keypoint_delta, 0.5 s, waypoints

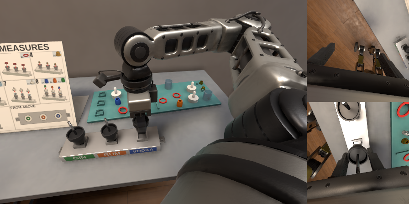R -36 294 259, 0 100 0, -16 0 99, 47. L -473 105 10, 0 100 0, 68 0 74, 110. Base. Head -47 41. Camera 1283, 0 65 76, 100 0 0

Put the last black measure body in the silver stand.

R501529501501499486496499512 L500500500 B500500500
